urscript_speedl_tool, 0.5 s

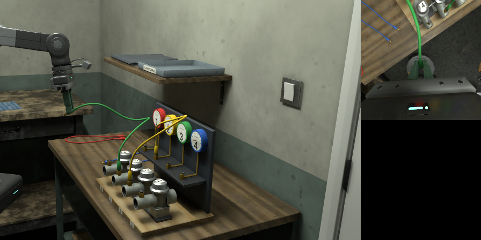R -366 374 1427, 17 98 -5, 0 -5 -100, 11. Base. Camera 648, 1 27 96, 100 -5 0

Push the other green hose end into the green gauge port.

speedl(in_tool([0.076, 0.042, 0.006, 0.16, 0.38, -0.13]), a=5)
rq_move(255)
set_base([0.000, 0.000, 0.000])
